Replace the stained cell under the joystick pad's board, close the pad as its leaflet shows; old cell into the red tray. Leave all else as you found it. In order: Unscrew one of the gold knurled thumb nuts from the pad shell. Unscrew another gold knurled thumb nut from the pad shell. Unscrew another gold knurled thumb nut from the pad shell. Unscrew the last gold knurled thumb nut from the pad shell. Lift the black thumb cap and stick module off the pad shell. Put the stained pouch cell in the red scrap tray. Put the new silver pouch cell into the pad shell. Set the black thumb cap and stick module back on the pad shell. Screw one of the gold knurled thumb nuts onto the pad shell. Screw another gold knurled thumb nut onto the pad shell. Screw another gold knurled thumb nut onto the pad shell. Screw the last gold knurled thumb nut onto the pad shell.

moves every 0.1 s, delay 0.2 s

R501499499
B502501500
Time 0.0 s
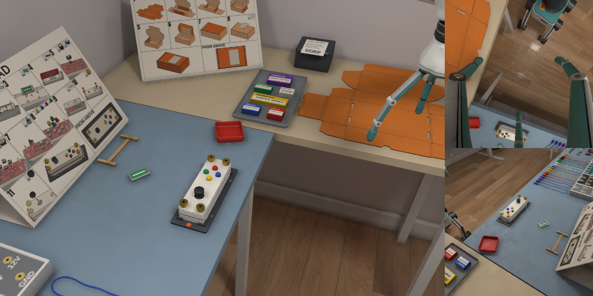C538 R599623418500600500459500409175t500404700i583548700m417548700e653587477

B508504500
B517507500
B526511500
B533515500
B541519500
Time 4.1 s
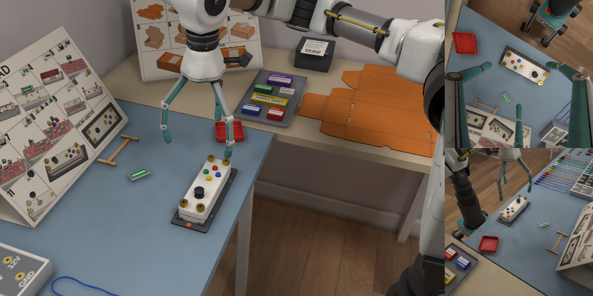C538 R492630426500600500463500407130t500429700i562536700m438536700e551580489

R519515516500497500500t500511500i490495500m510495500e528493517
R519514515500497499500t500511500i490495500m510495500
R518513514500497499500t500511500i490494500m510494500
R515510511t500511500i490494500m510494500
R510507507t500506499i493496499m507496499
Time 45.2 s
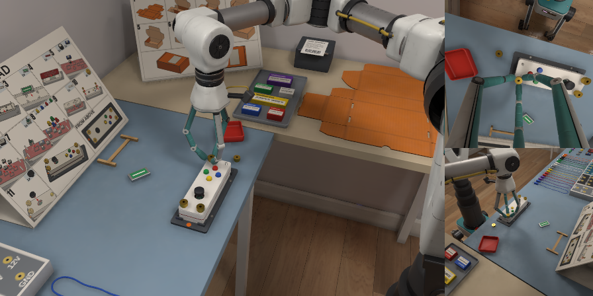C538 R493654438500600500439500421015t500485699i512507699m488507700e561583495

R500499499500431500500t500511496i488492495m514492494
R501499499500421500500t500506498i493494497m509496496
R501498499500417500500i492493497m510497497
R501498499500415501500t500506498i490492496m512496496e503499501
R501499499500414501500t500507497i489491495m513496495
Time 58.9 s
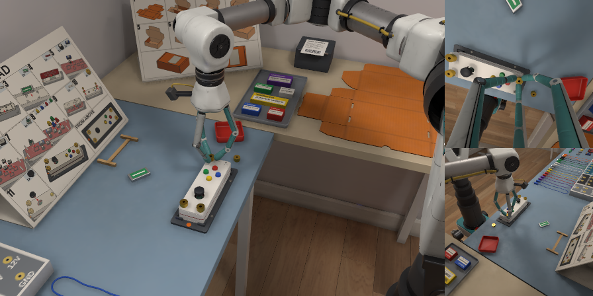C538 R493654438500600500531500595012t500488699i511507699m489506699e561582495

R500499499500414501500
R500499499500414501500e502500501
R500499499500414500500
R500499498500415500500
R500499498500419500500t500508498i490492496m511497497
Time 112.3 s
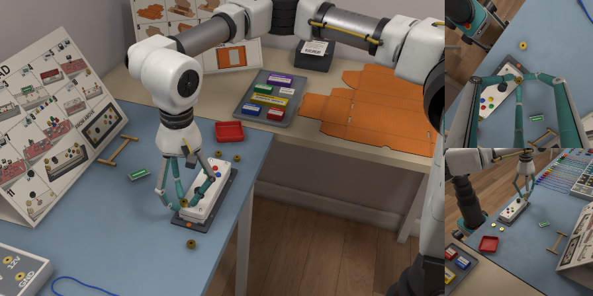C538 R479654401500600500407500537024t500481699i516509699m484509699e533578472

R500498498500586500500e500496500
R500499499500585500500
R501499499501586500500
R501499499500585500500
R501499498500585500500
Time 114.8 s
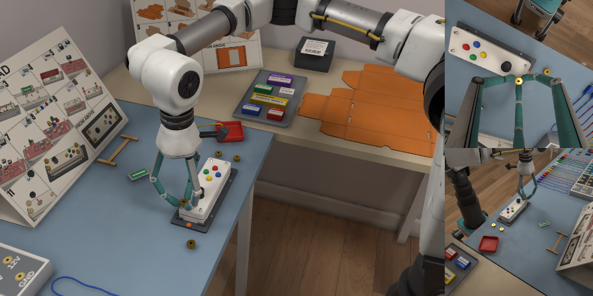C538 R479654401500600500462500407015t500485700i512507699m488507700e533572471

R500499498500418500500t500508496i488493495m515493494
R501499499500416500500t500509497i487491495m516494495
R501498499500415501500m516496495
R501499499500414501500i487490494m515497495e501504502
R501499499500414501500
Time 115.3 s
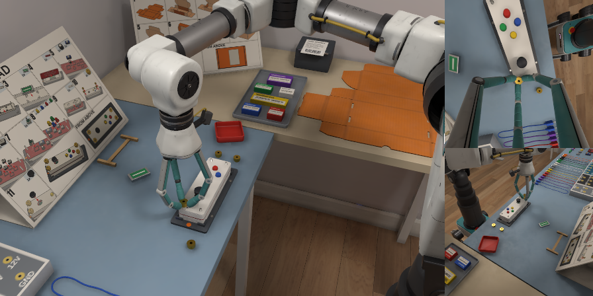C538 R479655401500600500557500418012t500487698i511507699m489504699e533574471

R501499499500414500500
R501499499500414500500
R500499499500414500500
R500499499500414501500
R500499499500415501500e501502501
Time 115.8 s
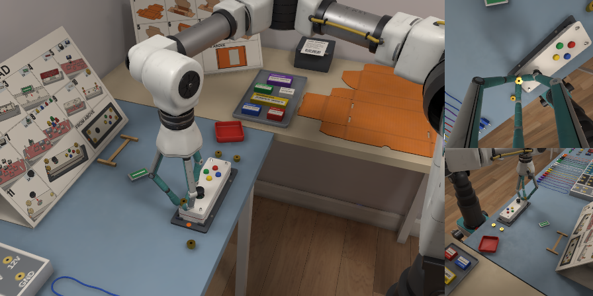C538 R479655401500600500599500515012t500487698i511506699m489505699e533575471

R501499499500415501500i487491495m515497495
R500499498500415500500
R500499498500414500500
R500499498500414500500
R500499498500414500500
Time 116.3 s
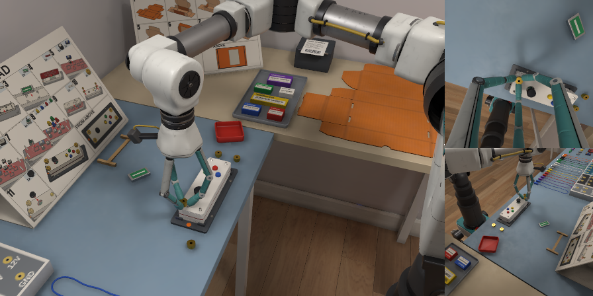C538 R479655401500600500530500596012t500488698i512507699m490506699e533576471

R500499498500414501500
R500499498500414500500
R500499498500414500500e500501500
R500499498500414500500t500507498i487490494m516497495
R501499498500415500500t500506498i487491494m515497495
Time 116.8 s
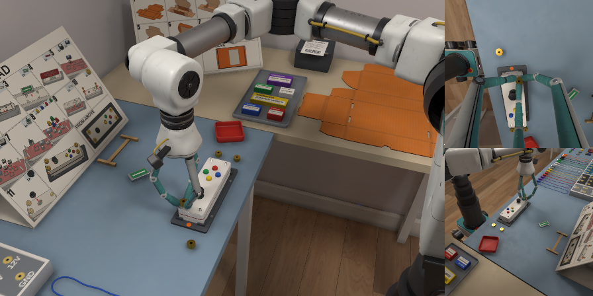C538 R479654401500600500426500568012t500488698i512507699m490506699e533578471

R501499498500430500500t500503499i494496498m507499498
R501498497500453500500t500500499i500501500m500499500
R501497497500491500500t500499500i501501500m499500500
R501497498500530500500t500498500i502501500m499501500
R501496498500559500500t500498500i502501500m499502499
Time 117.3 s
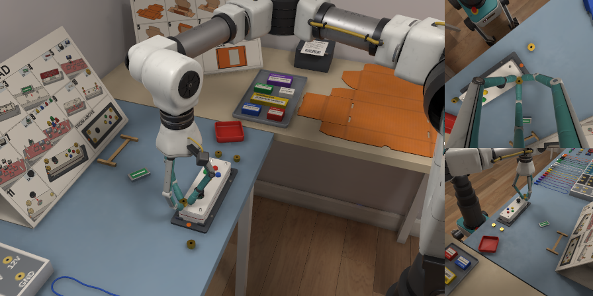C538 R479654401500600500402500483014t500487698i512508699m488506700e533578471

R500497499500576500500t500497500i503501500m499502499e501496501
R500497499500582500500t500498500
R500498499500584500500t500501500
R501498499500585500500t500500501i501501500m498501500
R501499499500585500500t500499501
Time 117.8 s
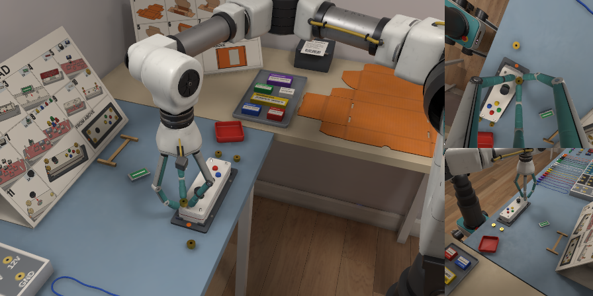C538 R479654401500600500418500557021t500483698i515509699m486508699e533577471

R501499499500586500500t500497501m498501501
R501499499500586500500e501496501
R501499499500586500500
R500499499500585500500
R500498499500585500500
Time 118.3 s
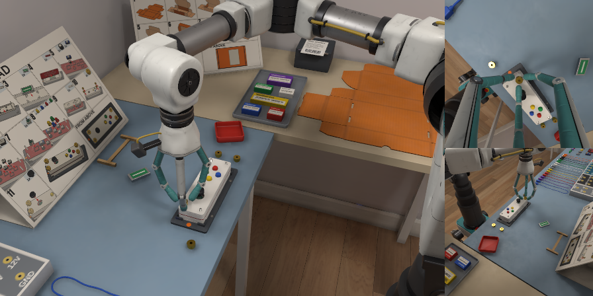C538 R479653401500600500515500599024t500482699i516509699m484509700e533576471

R500498499500585500500
R501498499500585500500e500494499
R501499499500585500500
R501499499500586500500
R500499498500586500500
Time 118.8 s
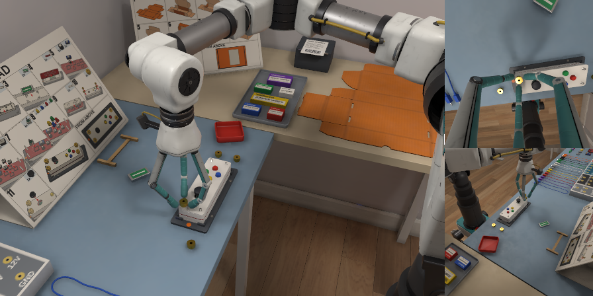C538 R479653401500600500595500530024t500482699i516509699m484509700e533574471

R500499498500586499500
R500499498500585499500
R501499499500585499500
R501499499500585500500e500493499
R501500499500586500500
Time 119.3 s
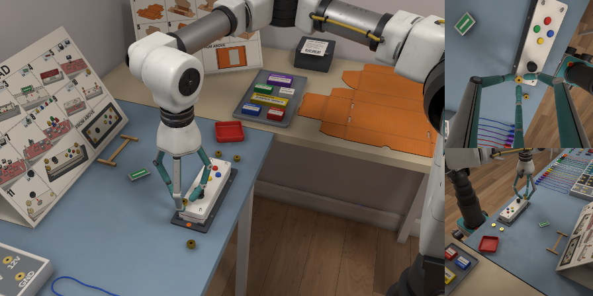C538 R479653401500600500568500427024t500482699i516509699m484509700e533572471

R501500499501585500500m501500500
R500501499500571500500t500504500i496497500m505497500
R500502499500548500500
R500502499t500504500m505497500
Rt500501500i499500500m502499499
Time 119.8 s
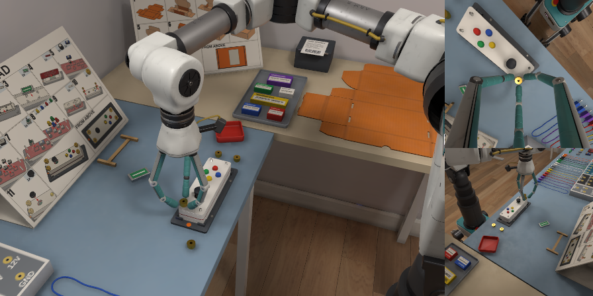C538 R479654401500600500465500406017t500485699i513507699m487507700e533570471

Rt500504499i494497498m507496498
Rt500508497i489494496m511493495
Rt500505498i493496497m507495497
Rt500506498i493495497m508495497
Ri492495497
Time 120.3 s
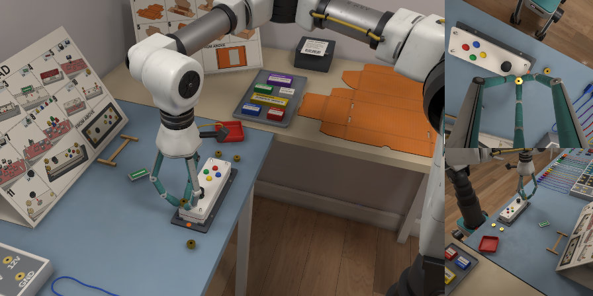C538 R479654401500600500457500410013t500487699i511507699m490506699e533570471

R501499499500485500500
R501499499500461500500i493495497m508494497
R501499499500437500500
R501499499500423500500
R501499499501417500500e500506501
R500499499501416500500t500507498i492493497m510495496
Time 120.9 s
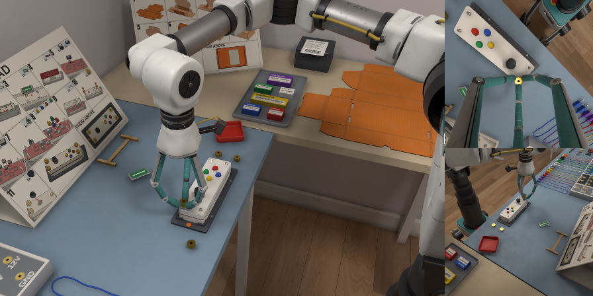C538 R479654401500600500505500400013t500487699i511507699m489506699e533572471

R500499499501415500500t500508497i491492496m512494495
R500499498500415500500t500510497i490491496m513493495
R501499499500414500500e501504502
R501499499500414500500
R501499499500414501500i489492495
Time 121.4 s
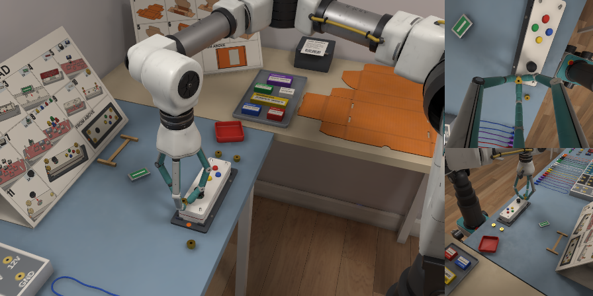C538 R479654401500600500592500460012t500487699i511506699m490506699e533574471

R500499498500414500500
R500499498500414500500
R500499498500415500500
R500499498500415500500
R501499499500415500500e501502501
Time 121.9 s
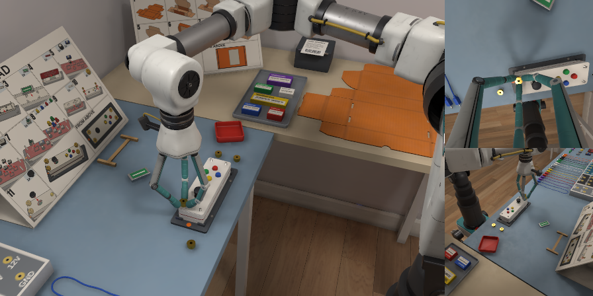C538 R479654401500600500575500566012t500487699i511507699m490506699e533575471

R501499498500414500500
R501499498500414500500t500509497i489490495m511491495
R501499498499414500500
R500499498499414500500
R501499498500414500500
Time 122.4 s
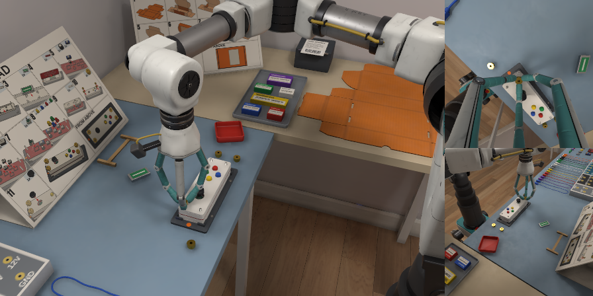C538 R479654401500600500474500597012t500487699i511507699m490506699e533576471

R501499498500414500500
R501499498500414500500e500502500
R501499498500415500500t500508497i490491496m511492496
R501499498500430500500t500504499i495496498m505496498
R501498498500453500500t500499500i501500500m500501500
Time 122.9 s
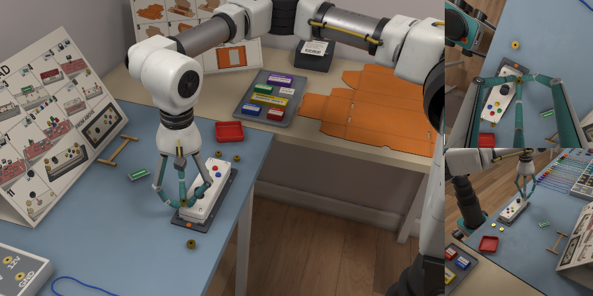C538 R479654401500600500400500508012t500487698i511507699m490506699e533578471

R501498498500491500500i501500500m499501500
R501497499500530500500t500498500i502500500
R501497499500559500500t500498500i502501500m499501500
R501496499500576500500t500497500i502501500e501496501
R501497499500582500500t500499500i502501500m498500499e501495501
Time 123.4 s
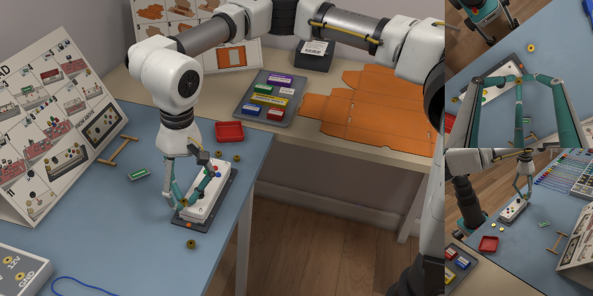C538 R479654401500600500400500507017t500485699i513508699m487508700e533578471

R500498499500584500500m499500499
R500498499500585500500t500499500i501501500m498501500
R500499499500585500500i501501500
R501499499500586500500t500498501i502501501m498501501
R501499499500586500500
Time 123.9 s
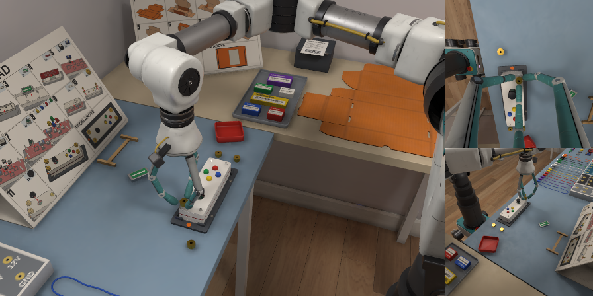C538 R479653401500600500460500592022t500482699i515509699m485509699e533576471

R501499499500586500500e501496501
R500499499500585500500
R500498499500585500500
R500498499500585500500
R501498499500586500500e500494499
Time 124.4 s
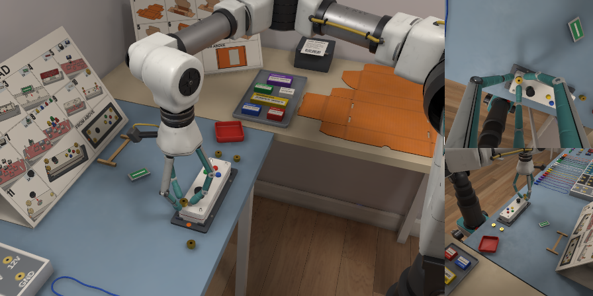C538 R479653401500600500573500568025t500481700i516510700m484509700e533575471

R501499499500586500500
R501499498500585500500
R501499498500585500500
R500499498500585499500
R500499499500586499500
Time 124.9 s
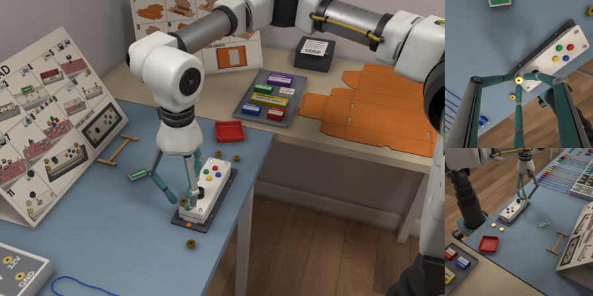C538 R479653401499600500597501475025t500481700i516510700m484509700e533573471

R500499499500586500500e500494499
R501499499500586500500
R501500499500585500500
R501501499500585500500t500501500i499499500m501500500
R500502499500570500500t500506500i495497500m505497500
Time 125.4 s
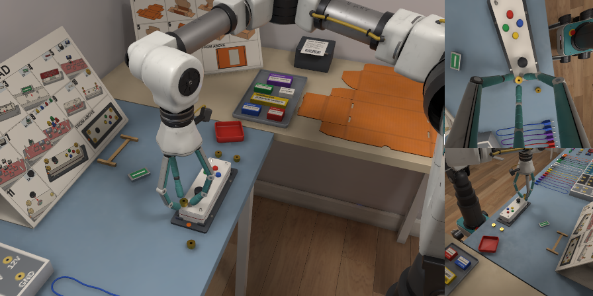C538 R479653401500600500519500402025t500481700i516510700m484509700e533570471

R500501499500547500500
R500501498t500506500i495497500m505497500
R501500499500510500500t500503498i496498498m504498498
R501500498500489500500t500507497i491495496m508495496
R501500498500462500500t500511495i486493494m513492494e500501500
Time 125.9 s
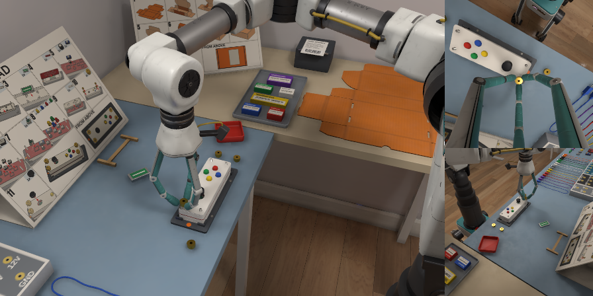C538 R479654401500600500458500409015t500486700i512507700m489507700e533570471

R501500498500438500500i487493495
R501499499500423500500m513494495
R501499498500418500500t500509497i490491495m514496495
R500499499500416500500
R501499498500415500500
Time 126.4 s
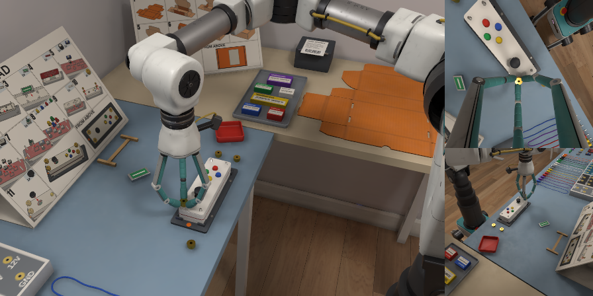C538 R479654401500600500527500404012t500487698i510507699m488504699e533571471

R501499499500414500500
R501499499500414501500
R501499499500414501500i490490495m514497495e500504501
R501499499500414501500
R501499499501414501500
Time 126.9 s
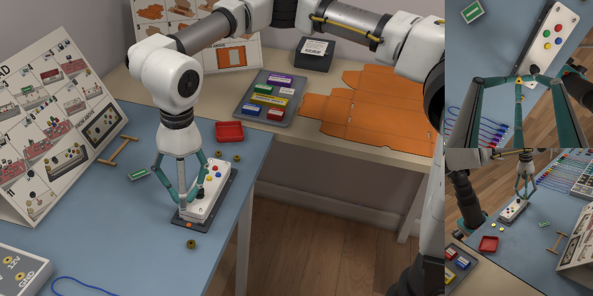C538 R479654401500600499598500482012t500487698i511507699m489505698e533574471

R501499499501415500500
R500499499500415500500
R500499499500415500500
R500499499500414500500e501504501
R500499499500414501500i487491495m512495496
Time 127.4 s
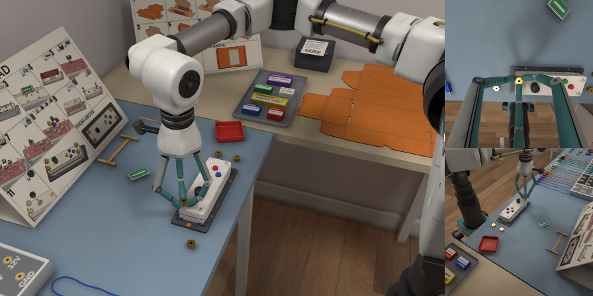C538 R479654401500600500559500580012t500488698i512506699m490506698e533575471

R500499498500414500500
R500499498500414500500
R500499498500414500500
R501499498500414500500
R501499498500415500500
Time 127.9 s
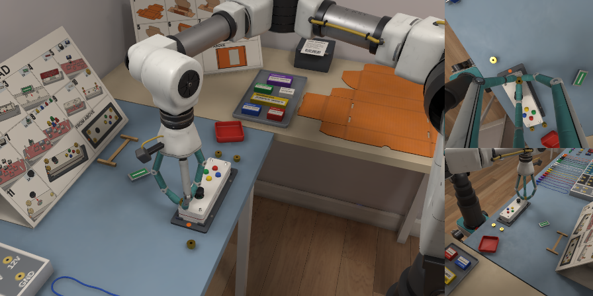C538 R479654401500600500453500588012t500488698i511507699m489506699e533577471

R501499498500415500500e500502501
R500499498500415500500
R500497498500418500500t500508498m514496495
R500494498500423500500
R501493498500440500500
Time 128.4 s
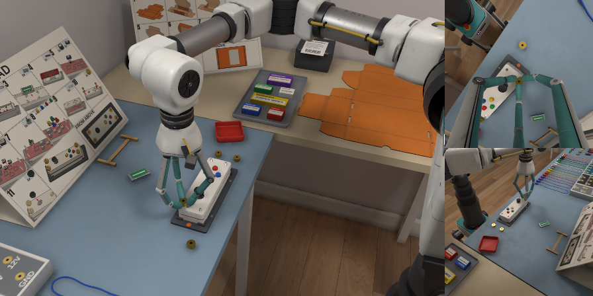C538 R479654401500600500400500497012t500488698i511507699m489506699e533577471

R501494498500462500500
Ri486494495m511493496
Rt500506498i487497496m508492497
Rt500505499i489499497m505492498
hold
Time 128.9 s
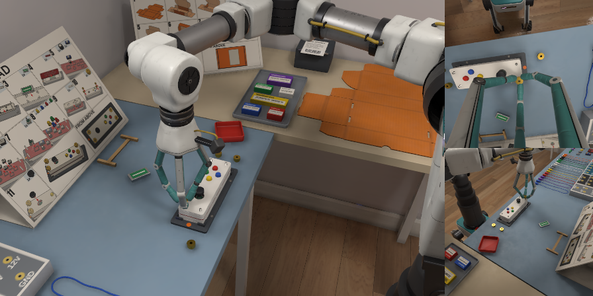C538 R479653401500600500415500447012t500488699i512505699m490508699e533578471

Rm508493497
R499497497m509495496
R498495493
R494494484500501500500
R489495473500502500500
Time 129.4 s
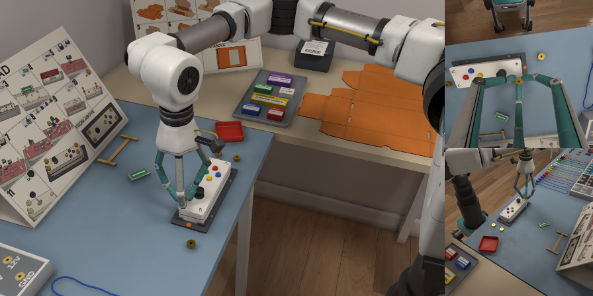C538 R479652400500600500416500447013t500487699i511507699m489507699e533577471

R485498466t500506498i491495497m510495497
R484502462500503500500m511494496
R486511466t500507497i490495496
R490521475500503501500
R494528484i489495496e493512488
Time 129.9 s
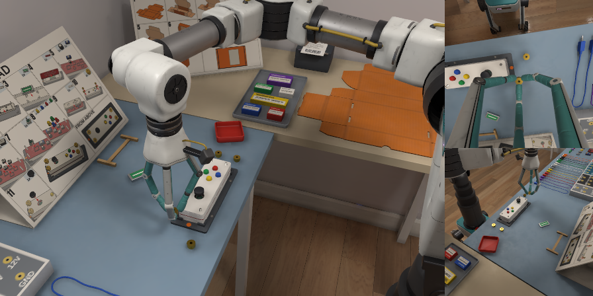C538 R474652389501600500414501449013t500488699i511506699m489507699e526578461

R498529492500502501500
R500525496t500507498i488495496m512493495
R501519498500501500500i489495496
R500512499t500503499i495498498m505497498
R500506499500500500500t500499500i501500500m499500500
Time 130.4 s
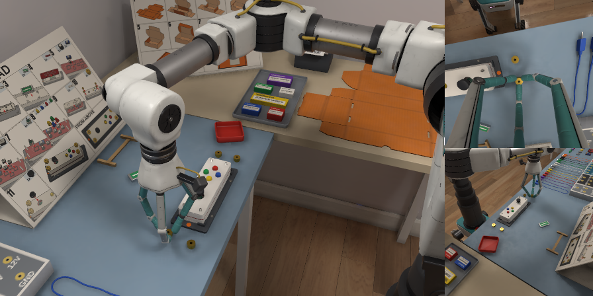C538 R472662386500600500413500451012t500488698i511506699m489507699e524582458

Rm499501500
Rt500498500i501501500m499501500
Rt500498500i502501500m498501500
Rt500497500i503502500m497502500
Rt500497500i503502500m497502500
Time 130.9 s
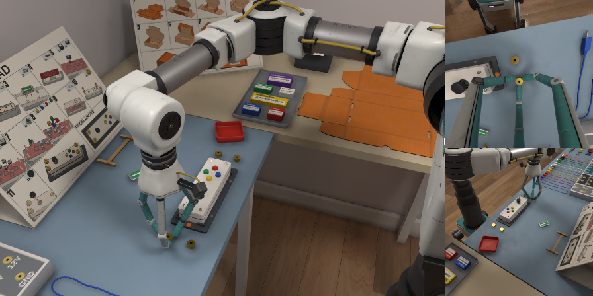C538 R472664386500600500413500451017t500485699i513507699m487508699e524583458

Rt500497500i503502500m497501500
Rt500497500
R501492499
R501481499500502500500t500498500i501501500m499501500
R501468500500506500500t500499500
R502458501500509500500t500499501
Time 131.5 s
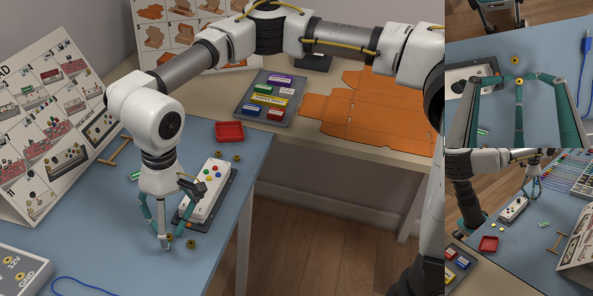C538 R472663386500600500413500451026t500480699i517510699m483510699e524582458

R506458507500512500500m499500500
R512464517500513500500i501500500
R519476528501514500500
R526487539501515500500
R529496543500514500500
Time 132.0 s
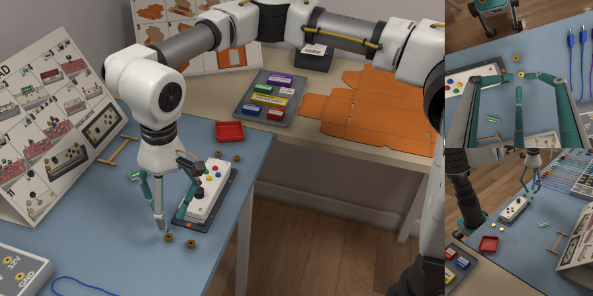C538 R474650389500600500407500462029t500479700i518510699m482510699e527575463

R529500544500513500500
R525504538500511499500
R521509530500509499500
R514513519500507499500
R508515510t500501500
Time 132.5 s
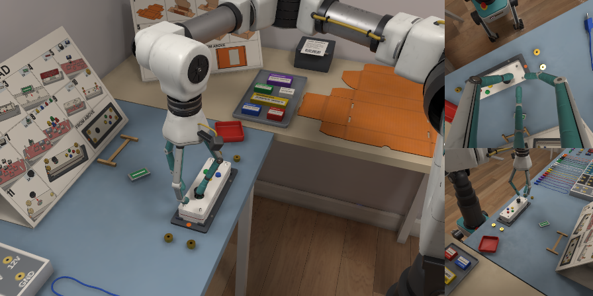C538 R484648404499600500402499479029t500479700i518510699m482510699e538575477

R504513503t500502500i499499500m502499500
R502508501501500500500t500507498i493496498m508496498
Rt500503500i498499500m502499500
Rt500504500i497499500m503498500
Rt500499501i501501501m499500501
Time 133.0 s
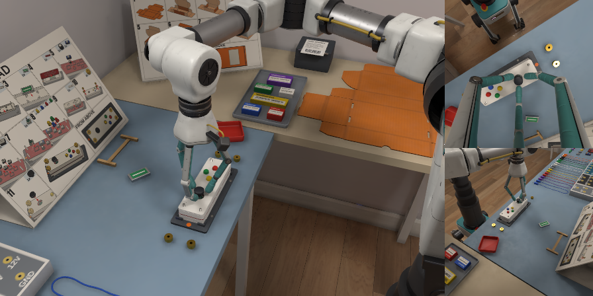C538 R487653408500600500401500483020t500483699i514508698m486509698e540578479

Rt500506498i492496498m508495498
R500499498t500512495i485491494m515491494
Rt500511496i487492495m514492495
Rt500511497i486492495m514492495
hold
Rt500511497i485492495m515491494
R500498498502500499500m516491494
R500498498504500498500t500512496i485491494
R500497497507500498500i484491494
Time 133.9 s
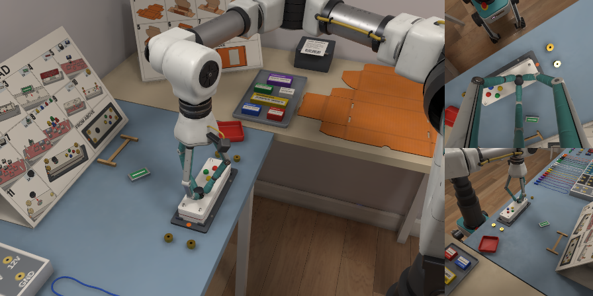C538 R487654408500600500401500483017t500485699i513508699m487507699e540578479

R499496496508500497500
R500495497507500498500t500513496m517490493
R500495497i483490494m518490493
Ri483490493
hold
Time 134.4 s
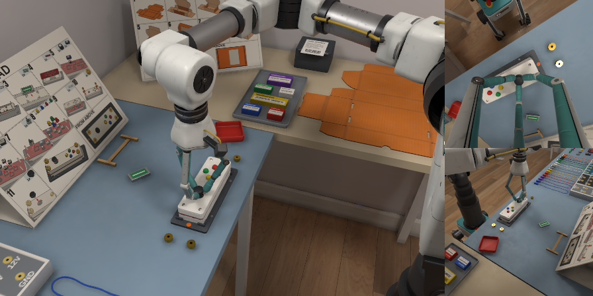C538 R487653408503600508402505483017t500486699i513507699m487507699e536575474

Rt500514495i481490493m519489492
R501498499
Ri481490492m520489491
Ri480490492
hold
R500498499
R500497499499500500500
R500495499
R501493499
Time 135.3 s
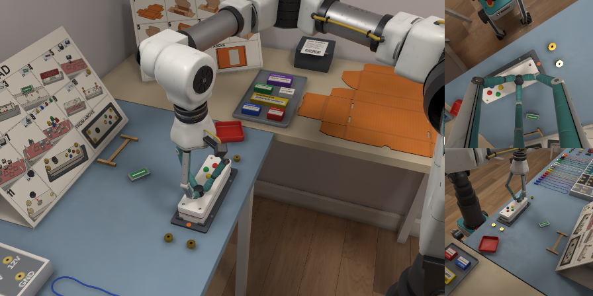C538 R487652408503600509402505483016t500486699i513507698m487507699e536575474

R501491499
R501488499
R500486499
R500485499
R500485499
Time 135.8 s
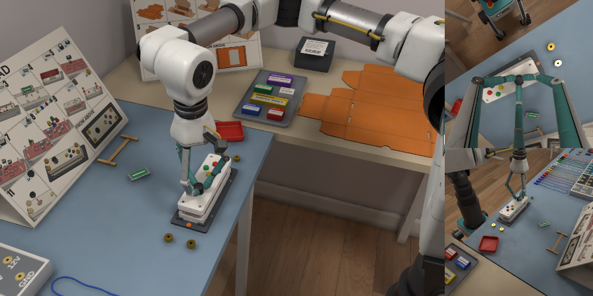C538 R487650408503600508402504483016t500486699i513507698m487507699e536574475

R501486499e501491500
R501487499
R501490499
R500492498
hold
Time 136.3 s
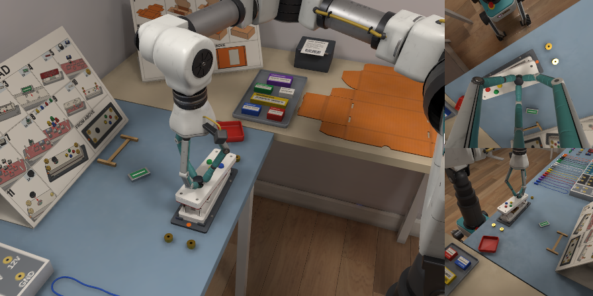C538 R487645408503600508402504483016t500486699i512508698m487507699e537570475

R500497498
hold
hold
R493499494i482488492m522490491
R484499488500499500500
R474499481500497500500
